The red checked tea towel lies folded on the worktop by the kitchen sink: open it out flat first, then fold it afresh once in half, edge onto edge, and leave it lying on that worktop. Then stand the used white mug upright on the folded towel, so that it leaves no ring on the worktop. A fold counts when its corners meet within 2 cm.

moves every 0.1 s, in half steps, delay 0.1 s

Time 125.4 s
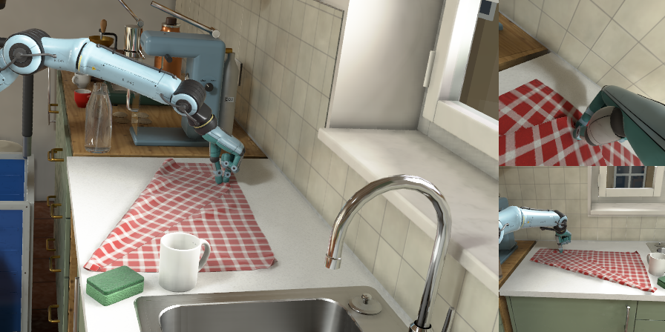C520 R501672699499600500596501529000t518548649i519564650m507553575r488549567l474549561e363598700

hold
R496500499
R489482500
R480460501
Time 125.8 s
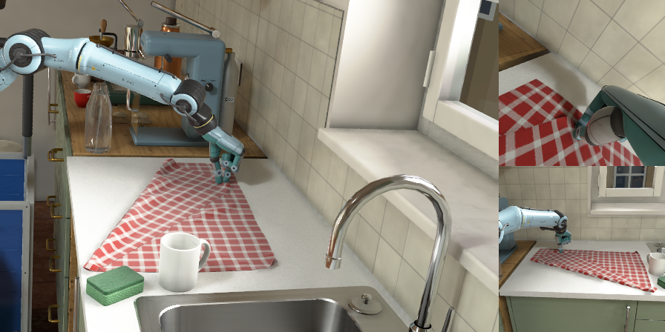C520 R501672699499600500596501529000t518548649i519564650m508553574r488551567l474550561e363598700

R476444502
R476442502
R483460500
hold
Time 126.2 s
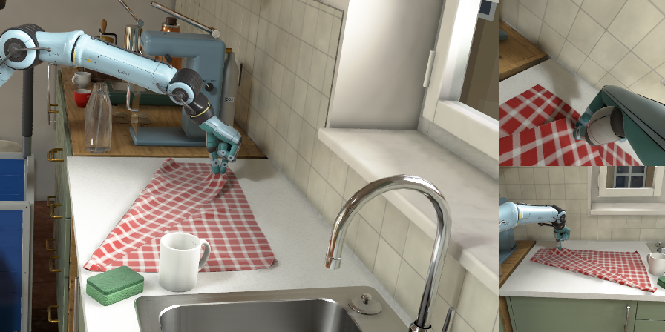C520 R497663699500600500596501529000t518548649i519564650m508553574r488551567l474550561e359595701

hold
hold
hold
hold
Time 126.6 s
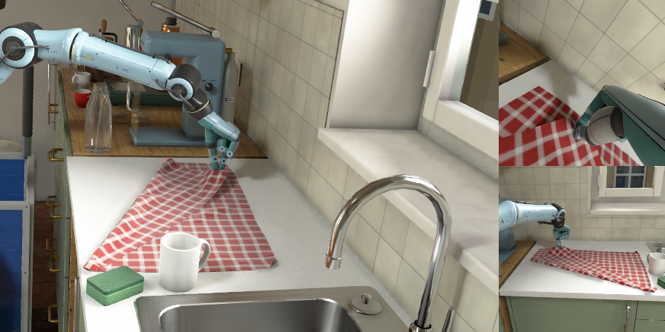C520 R497662699499600500596501529000t518548649i519564650m508553574r488551567l474550561e358595701

R480474501503506497500
R461446503508510496500
R437414505511518493500
R420400505515520493500
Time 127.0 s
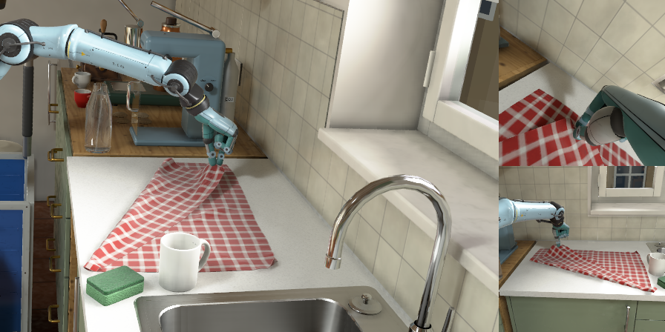C520 R493656700501600503597498524000t518548649i519564650m508553574r488551567l474550561e352591701

R401402509516524491500
R387408512517526489500i503485495
R375422516515528488500
R368432518515528488500
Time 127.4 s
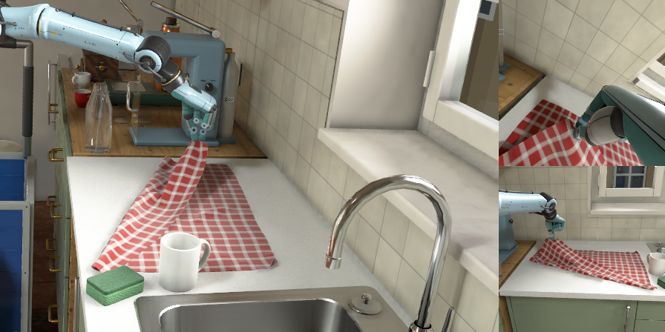C520 R479642702507599510599492512000t518548649i520564650m508553574r488551567l474550561e337584703

R363442519515528488500
R362450518515528488500
R357466518513528488500
R353486517509530486500t501505498i500495498m500500501l500500501
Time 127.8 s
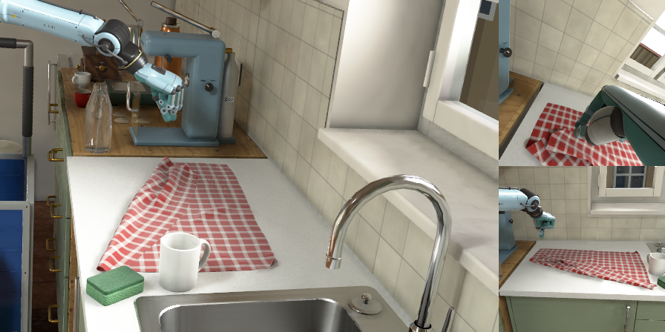C520 R455631705518597517598483493000t517550648i521562650m508553574r488551567l474550560e303576708

R353510517505530485500m500499505r500499504l501499503
R353528517504530484500t501506498i500493498m500499507r500498505l501498505
R356542516502530484500t502508498i501491498m500500503r500499502l501499502
R359552513502528484500t501505499i500494499m500500501r500500501
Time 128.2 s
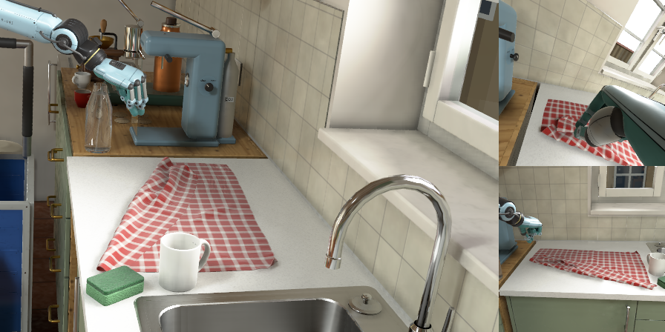C520 R432634708530594516593475475000t517549648i520562650m508552580r488549571l474548564e274578712

R373558511499526485500t501503499i500497499m500500502r500500502l501500501
R388566510498522489500m500499504r500499504l501499503e406534479
R406572506495520492500i501496499m500500504l500499504
R418578504492518493500
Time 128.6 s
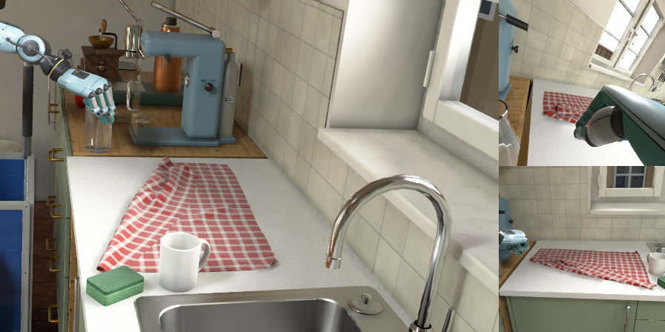C520 R415643710538592511588468464000t517549648i519563650m508552583r488549574l475547566e256583711

R427582503492516493500m500500501l500500501
R433582503490516492500i501497499
R442576502492514493500
R451564499494512494500t501504498r500500501
